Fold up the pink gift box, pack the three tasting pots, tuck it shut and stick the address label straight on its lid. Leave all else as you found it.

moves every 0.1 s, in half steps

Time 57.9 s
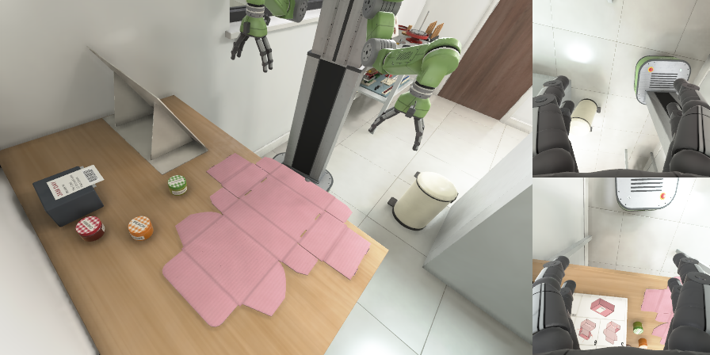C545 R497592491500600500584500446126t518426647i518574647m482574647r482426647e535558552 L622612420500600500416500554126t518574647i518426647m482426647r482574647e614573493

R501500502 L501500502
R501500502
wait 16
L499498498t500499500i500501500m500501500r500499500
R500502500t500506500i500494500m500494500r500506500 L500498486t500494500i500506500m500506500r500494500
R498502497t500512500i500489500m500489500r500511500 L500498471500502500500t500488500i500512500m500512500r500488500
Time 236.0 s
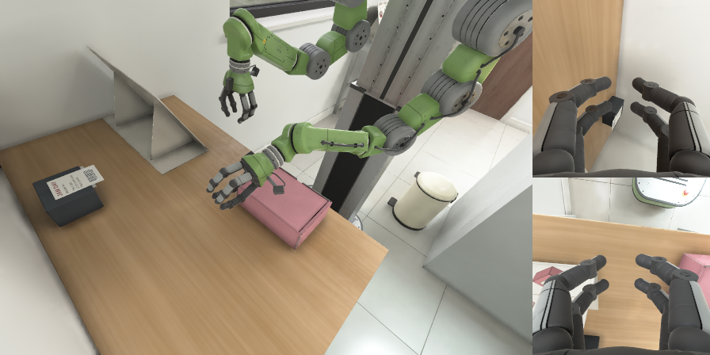C545 R486614432499600500581501441036t518474647i518526647m482526647r482475647e549579471 L481617346424537446479408467026t518521646i518479647m482479647r482521646e606599400

B551473458
B553471456
B552471456
B550472458
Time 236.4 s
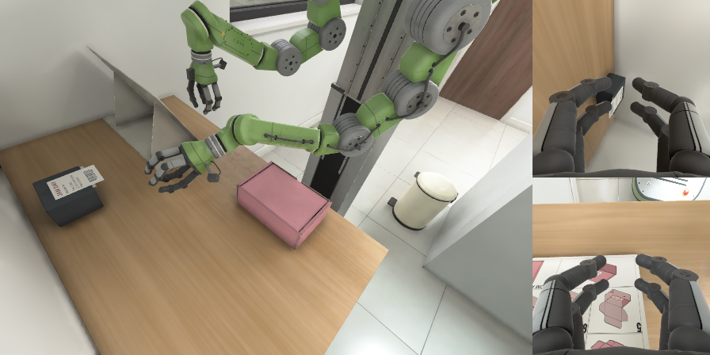C545 R458615443500600500573500431036t518474647i518526647m482526647r482475647e526579474 L442618358418537456474408470026t518521646i518479647m482479647r482521646e574599396

B546474461
B540478466
B532483473
B522489482
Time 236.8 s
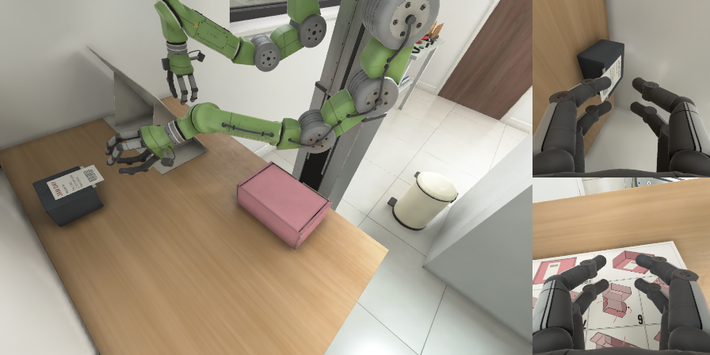C545 R439615454500600500566500425036t518474647i518526647m482526647r482475647e509579478 L415618370414537464472408473026t518521646i518479647m482479647r482521646e549599396

B511494491
hold
hold
hold
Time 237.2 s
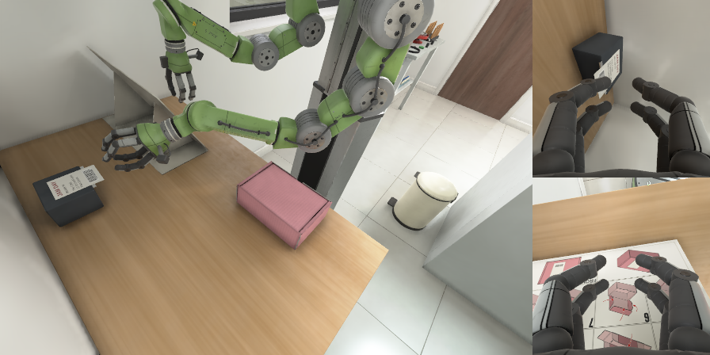C545 R439614455499600500565501424036t518474647i518526647m482526647r482475647e507579479 L414617372414537465472408473026t518521646i518479647m482479647r482521646e545599396

hold
hold
L490522502
L488540505
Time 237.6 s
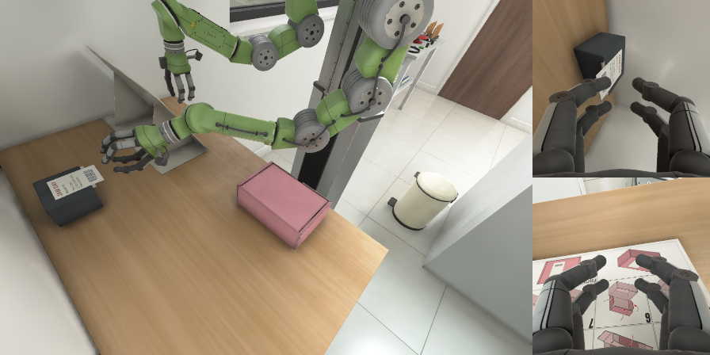C545 R438615455500600500565500424036t518474647i518526647m482526647r482475647e506579478 L412621372414537465471408473026t518521646i518479647m482479647r482521646e544599396

L481558506500498500500
L473566504
L457558501500498500500
L445538495
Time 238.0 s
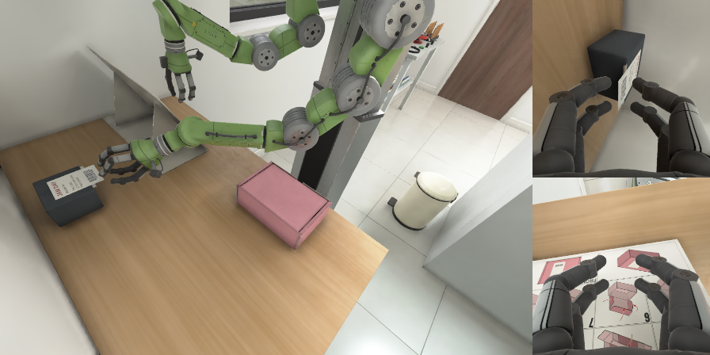C545 R438614455499600500565501424036t518474647i518526647m482526647r482475647e507579479 L404633372414537464472408473026t518521646i518479647m482479647r482521646e536599396

L451516491
L469506491
L487498496
hold
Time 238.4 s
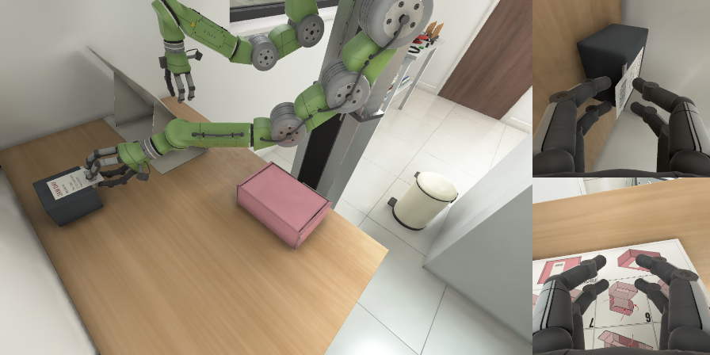C545 R438615455500600500565500424036t518474647i518526647m482526647r482475647e507579479 L398635371414537464472408473026t518521646i518479647m482479647r482521646e527595396

hold
hold
hold
L500496500t500498500i500503500m500503500r500498500
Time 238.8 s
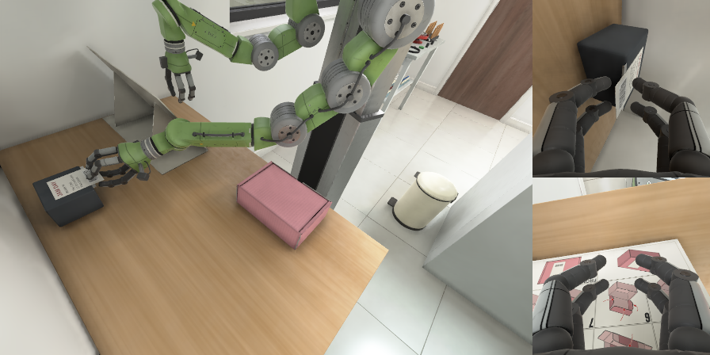C545 R438614455500600500565500424036t518474647i518526647m482526647r482475647e507579479 L398635371415537464472408473026t518521646i518479647m482479647r482521646e527595396

Lt500496500i500505500m500506500r500496500
Lt500496500i500505500r500496500
Lt500496500i500505500m500506500r500496500
Lt500496500i500505500m500506500r500496500
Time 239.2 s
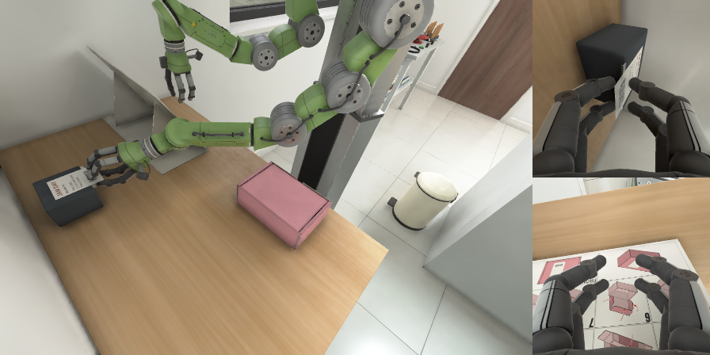C545 R438614455500600500565500424036t518474647i518526647m482526647r482475647e507579479 L398634371415537464472408472015t518516646i518485647m482486647r482517646e527595396

L503498499t500496500i500505500m500506500r500496500
Lt500496500i500505500m500506500r500496500
Lt500496500i500505500m500506500r500496500
Lt500496500i500505500m500506500r500495500
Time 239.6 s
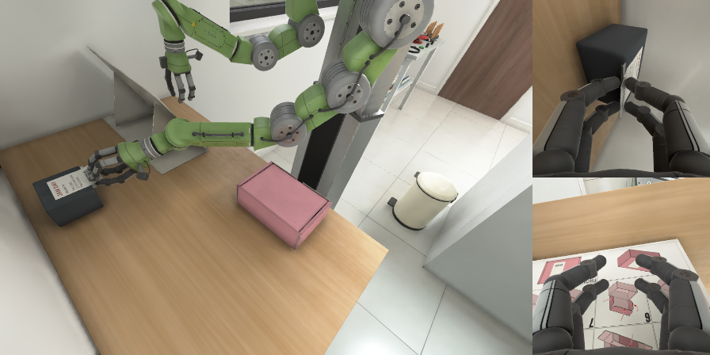C545 R438614455500600500565500424036t518474647i518526647m482526647r482475647e507579479 L398634371415537464472408473004t518511646i518491647m482493647r482512646e527595396

Lt500496500i500505500r500495500
Lt500501500i500504500r500495500
Lm500502499r500495500
Lt500496498i500504498m500506497r500497498
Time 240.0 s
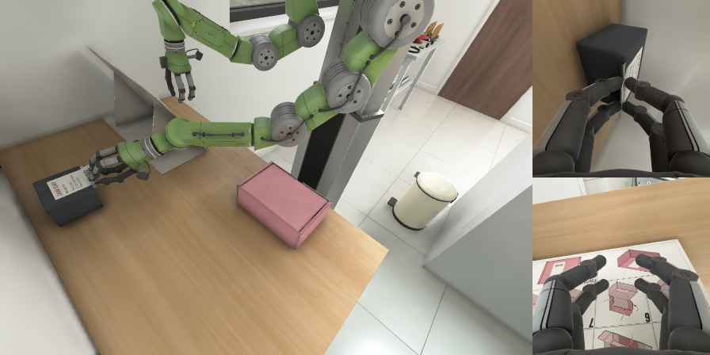C545 R438614455500600500565500424036t518474647i518526647m482526647r482475647e507579479 L398634371415537464472408473000t518511647i518495647m482494648r482508647e527595396

Lt500490497i500510495m500514494r500490495
Lt500486494i500517491m500521489r500483491
Lt500486493i500518490m500521488r500481490
L504496500m500521488
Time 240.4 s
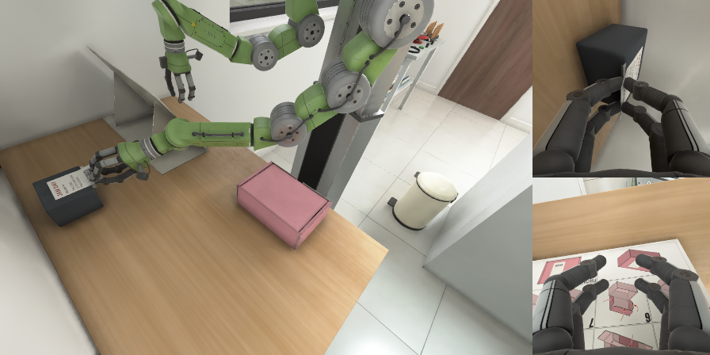C545 R438614455500600500565500424036t518474647i518526647m482526647r482475647e507579479 L398634371415537464472408473000t518509646i518497646m482495647r482507646e527595396

L511478501
L521458499t500487494
L528436494
L534430486t500490496i500521488
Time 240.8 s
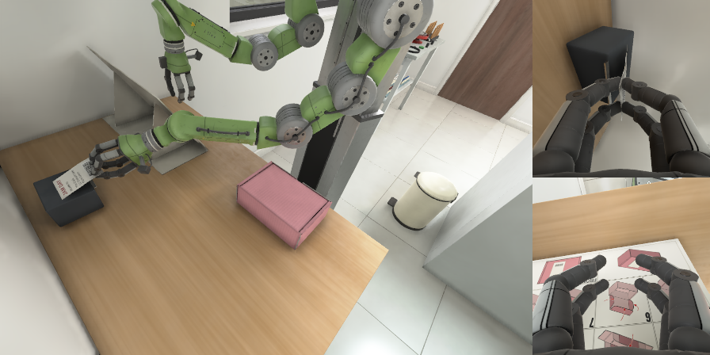C545 R438615455500600500565500424036t518474647i518526647m482526647r482475647e507579479 L401627370415537464472408472000t518506645i518495646m482496647r482507646e532596396

L535434479
L532438476
L527448478
L521456481
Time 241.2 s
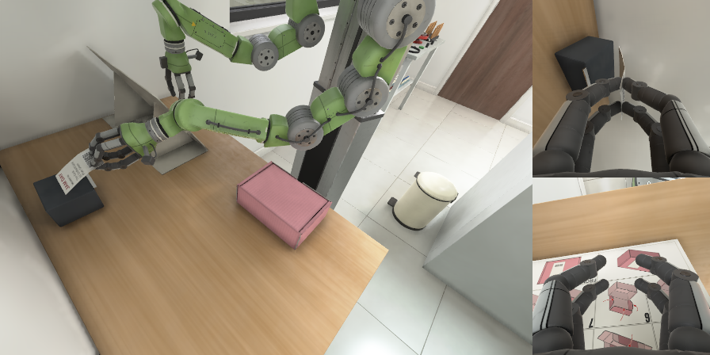C545 R438615455500600500565500424036t518474647i518526647m482526647r482475647e506579479 L408614365415537464472408472000t518507646i518496646m482496647r482507646e538596394

L514474489
hold
hold
hold
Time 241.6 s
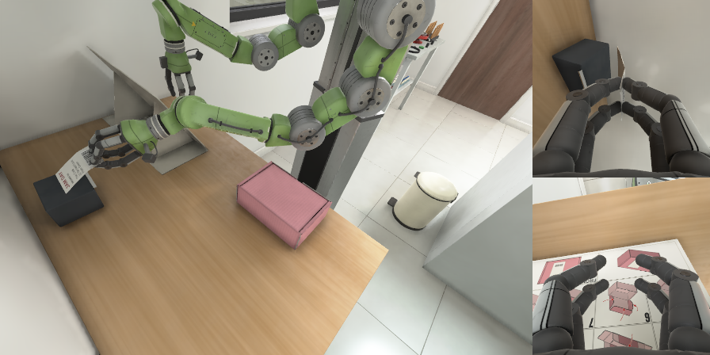C545 R438614455500600500565500424036t518474647i518526647m482526647r482475647e506579479 L409611365415537464472408472000t518507646i518496646m482496647r482507646e539596394

L500498500
hold
B497501503
B488505510
